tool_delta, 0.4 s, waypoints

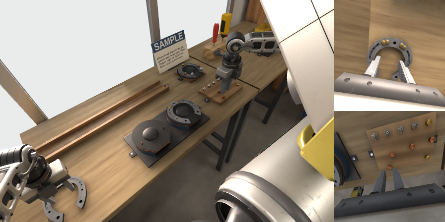R 224 508 614, 0 100 0, 75 0 66, 19. L -362 556 201, 0 100 0, 77 0 63, 49. Base. Camera 582, -4 72 70, 100 6 0

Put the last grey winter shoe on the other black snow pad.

R500500500 L500501508500500500523 B500500500
